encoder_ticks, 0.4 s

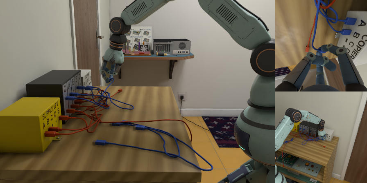R joints 24 31 81 4 43 4, 562 -253 893, 23 -12 -97, 84 -47 26, 16, tips 0 28 100, 10 2 143, -10 0 142. Torso joints 185. Base. Camera 405 944 1160, 2 -96 -26, -100 -2 -1
2316,2400,2974,2098,2534,2089,16,0,28,100,10,2,143,-10,0,142,185,0,0,2048

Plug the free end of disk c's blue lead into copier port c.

2318,2426,2932,2061,2555,2181,13,0,28,101,-8,-1,133,8,-1,133,185,0,0,2048
